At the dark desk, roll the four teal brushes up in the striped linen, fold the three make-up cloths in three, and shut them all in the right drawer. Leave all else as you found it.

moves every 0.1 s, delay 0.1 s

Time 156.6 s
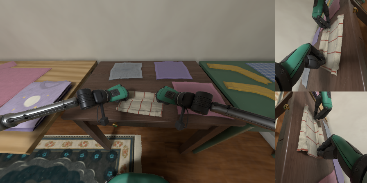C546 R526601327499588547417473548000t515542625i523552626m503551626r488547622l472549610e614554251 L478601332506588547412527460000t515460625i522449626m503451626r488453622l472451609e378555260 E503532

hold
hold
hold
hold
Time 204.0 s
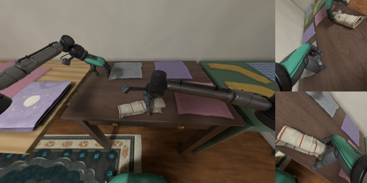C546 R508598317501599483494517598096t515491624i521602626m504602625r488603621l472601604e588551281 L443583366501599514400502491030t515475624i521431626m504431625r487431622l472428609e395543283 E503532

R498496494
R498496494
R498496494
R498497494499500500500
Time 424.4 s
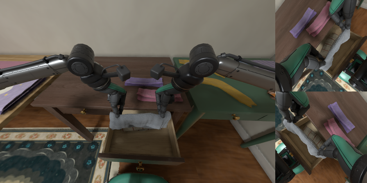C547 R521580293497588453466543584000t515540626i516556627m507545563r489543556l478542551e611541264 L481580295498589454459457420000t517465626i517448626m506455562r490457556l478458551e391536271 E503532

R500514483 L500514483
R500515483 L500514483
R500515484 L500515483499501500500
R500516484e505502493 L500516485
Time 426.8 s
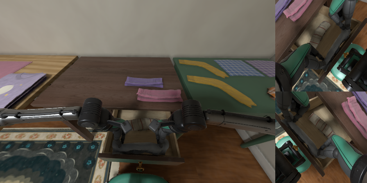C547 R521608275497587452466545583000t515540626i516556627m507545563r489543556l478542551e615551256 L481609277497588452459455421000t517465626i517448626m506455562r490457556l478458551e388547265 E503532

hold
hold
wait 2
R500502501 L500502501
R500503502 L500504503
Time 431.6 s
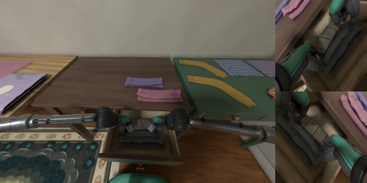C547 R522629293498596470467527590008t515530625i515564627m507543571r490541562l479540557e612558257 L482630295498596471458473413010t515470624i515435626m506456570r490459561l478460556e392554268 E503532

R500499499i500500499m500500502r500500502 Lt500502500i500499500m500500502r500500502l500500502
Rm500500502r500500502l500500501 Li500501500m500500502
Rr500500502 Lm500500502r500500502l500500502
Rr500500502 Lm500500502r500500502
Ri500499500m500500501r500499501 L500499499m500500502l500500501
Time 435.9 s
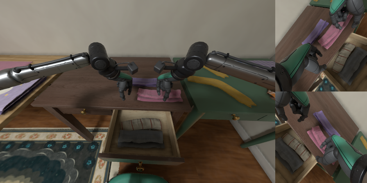C547 R526582321499597475467523591020t515522624i515571626m506544574r490540566l478539559e609540266 L485583323499597475458477412020t515478625i515429625m506457574r490460566l479461560e397536277 E503532

R505499541 L505499541
R505501541502500500500 L505501542502500499500
R504502542 L504502542
R504502542502501500500 L504503542502500500500e522499513
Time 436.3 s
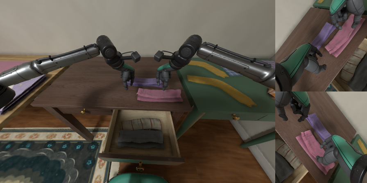C547 R528582338499597476466522592020t515522624i515571626m506544574r490540566l478539559e603541272 L487583340499597477458478412020t515478625i515429625m506457574r490460566l479461560e405537283 E503532

R503503541502501500500 L504503542
R503503540503500500500e480497515 L504503542502499500500
R503504540 L504505541502499500500
R503507539 L504508540
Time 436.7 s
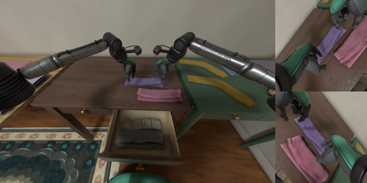C547 R529583355499598478467520592020t515522624i515571626m506544574r490540566l478539559e595540278 L489584357499597478458479412020t515478625i515429625m506457574r490460566l479461560e415537288 E503532

R502510537 L504511539
R502512533 L504513535
R502513529 L504514530
R502511522 L503512523
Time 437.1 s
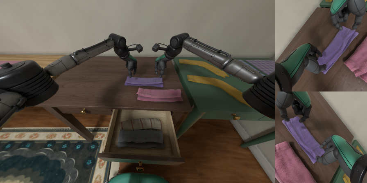C547 R530588369499598478466520592020t515522624i515571626m506544574r490540566l478539559e584541284 L490588372499598478458480411020t515478625i515429625m506457574r490460566l479461560e429538293 E503532

R501508514 L502509516
R500504507 L501504508
hold
hold
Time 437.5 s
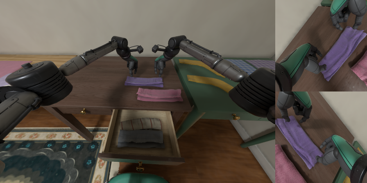C547 R530591374499598479467520592020t515522624i515571626m506544574r490540566l478539559e576541286 L491591378499598479458480411020t515478625i515429625m506457574r490460566l479461560e438539294 E503532

hold
hold
R499501502 L500501502
R497503504 L499503504
R495505506 L499506506
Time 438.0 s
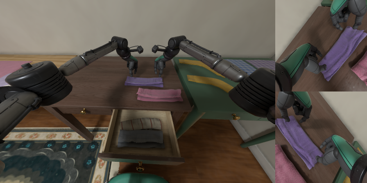C547 R530591375499598479467520592020t515522624i515571626m506544574r490540566l478539559e576541286 L491591378499598479458481411020t515478625i515429625m506457574r490460566l479461560e438540294 E503532

R495507507 L498508507
R495509507 L499509507
R496511505 L498510505
R498512503 L499512502
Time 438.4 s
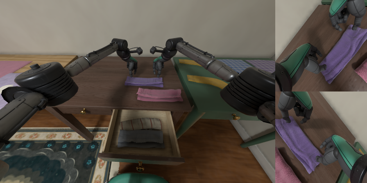C547 R528594377499598479467520592020t515522624i515571626m506544574r490540566l478539559e570542288 L490594381499598479458480411020t515478625i515429625m506457574r490460566l479461560e442540294 E503532

R500512501 L500512501
R501511501 L501511500
R500510500 L501510500
R499508500 L500509500
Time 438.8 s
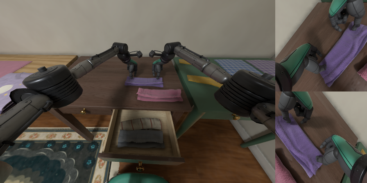C547 R527599378499598479467520592020t515522624i515571626m506544574r490540566l478539559e568544288 L490599382499598479458481411020t515478625i515429625m506457574r490460566l479461560e445543294 E503532

R499506499 L500506500
hold
hold
hold
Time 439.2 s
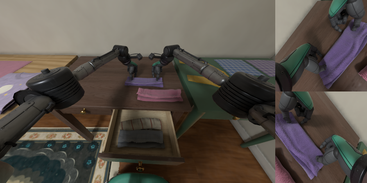C547 R527602378499598479467520592020t515522624i515571626m506544574r490540566l478539559e568545288 L490602382499598479458481411020t515478624i515429625m506457574r490460566l479461560e445544294 E503532

R501500499t500504500i500496500 L499501499t500496500i500502500
R501500498t500506500i500494500 L498501497t500494500i500504500
R501500497i500494500 L498501496t500494500
R501500497t500505500i500494500 L498501497t500494500i500505500
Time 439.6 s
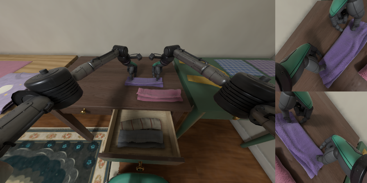C547 R527602378499598479467520592014t515526625i515567626m506544574r490540566l478539559e568545288 L490602381499598479458481411016t515475625i515431625m506457574r490460566l479461560e444544294 E503532

R502501497t500505500i500494500 L499501497t500495500i500505500e494497500
R501501497i500494500 L498500497t500495500i500505500
R501500497t500504500i501493500 L498500497t500495500i500505500
R501501497t500505500i501493500 L498501497t500494500i500505500
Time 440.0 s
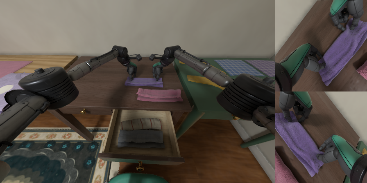C547 R528602377499598479467519592006t515531625i515561626m506544574r490540566l478539559e571546287 L489602380499598479458481411008t515469625i515437625m506457574r490460566l479461560e441543294 E503532

R502501497t500505500i501493500 L499501497t500494500i500505500
R501501497t500505500i501492499 L498501497t500494500i501506500
R501501498t499506500i501491498 Lt500493499i501507499
Rt499506499i501491497 Lt500492499i501508499
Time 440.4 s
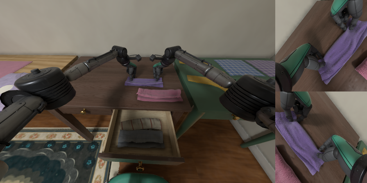C547 R528602376499598479467519592000t516535625i516555627m506544574r490540566l478539559e573546287 L489602379499598479458481411003t515465625i516439627m506457574r490460566l479461560e439544294 E503532

Rt500508499i501496499 Li500503499
Rt500507498i502492498 Lt500492498i501508498m500500499
Rt500511497i502487496m500500498r500500498l501500498 L499502500t501487496i502514496m500500497r500500497l500500498
Rt501515495i503482494m500500497r500500497 Lt501484495i503517495
Rt500515495m500500497l501500497 Lm500500497r500500497l501500497
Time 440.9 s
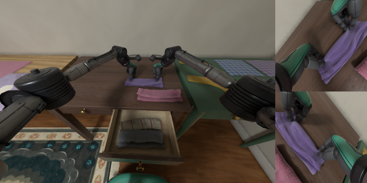C547 R528602376499598479467519592000t516536625i517555627m506544574r490540566l479539559e573546287 L489602379499598479458481411000t515463626i516442626m506456573r490460566l479461559e439544294 E503532

Rm500500497r500500497 Lt501484495m500500497r500500497l501499497
Rm500500497r500500497l501500498 Li502514495m500500497r500500497
Rm500500497l501500498 Lm500500497r500500497l500500498
Rm500500497r500500497l500500498 Lm500500497r500500497l500500498
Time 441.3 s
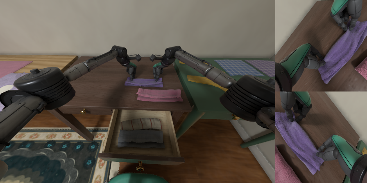C547 R528602376499598479467519592000t518536626i519553626m506544570r490540562l479539556e573546287 L489602379499598479458481411000t516463626i516444626m506456569r491460561l479460556e439544294 E503532

Rm500500497l500500498 Lt501483494m500500497l500500498
Rm500500497r500501497l500500498 Lm500500497r500499497l500499498
R500500500m500500497l500501498 L499501500m500500497l500499498
R501498500499500500500m500500497r500501498 L499499500499500500500
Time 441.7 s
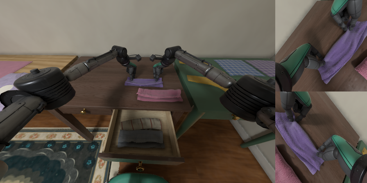C547 R528602376499598479467519592000t518536626i519553626m506544566r490540559l479539553e573546287 L489602379499598479458481411000t515463626i516444626m506456566r491460558l479460553e439544294 E503532

R501494500498500500500m500501498r500501498l500501499 L499496500498500500500m500499498r499499499l500499499
R501491499498500500500m500501498l500501499 L499492499497500500500l500499499
R501489498497500500500r499501499 L498489499497500500500r499499499
R501487498497500500500r499502499l500501499 L498487498497500500500r500498499
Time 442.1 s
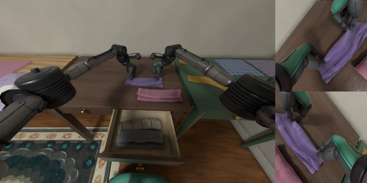C547 R528600375499597477467521592000t518536626i519553626m506545563r490541557l478541552e572545287 L489600378499597477458479412000t516462625i516444626m506455563r490459557l478459551e440543294 E503532

R501486497497500500500e497489502 L498487498497500500500
R501486497497500500500e499489501 L498487497497500500500
R502487496497500500500 L498487496497500501500
R501488495497500500500 L497488496497500501500
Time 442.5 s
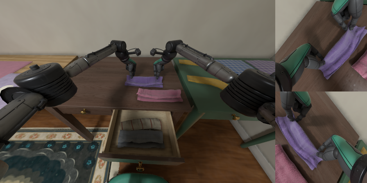C547 R529595374499596473467525591000t518536626i519553626m506545562r490543556l478542551e571542288 L489595378499596473458475413000t516462625i516444626m506455563r490457556l478458551e441540294 E503532

R501488495497500500500 L497488496497500501500
R501489495497500500500 L497489496497500500500
R502491496 L498491496
R502493497499500500500 L498493497499500500500
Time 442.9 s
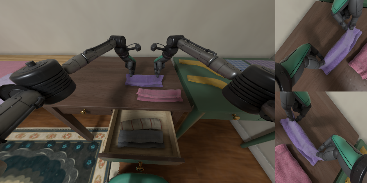C547 R528591372498595469467529590000t518536626i519553626m506545562r490543556l478542551e571540288 L488591376499595469458471414000t516462625i516444626m506455563r490457556l478458551e441538295 E503532

R502496498499500500500 L498496497499500501500
hold
R501499499 L498499500
hold
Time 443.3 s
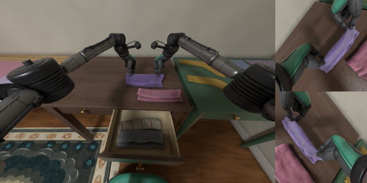C547 R529589371498595468467530589000t518536626i519553626m506545562r490543556l478542551e572539288 L488589374498595468458470414000t516462625i516444626m506455563r490457556l478458551e440537295 E503532

hold
hold
hold
R502497499 L498498499
R501495497499500500500 L498495497499500500500
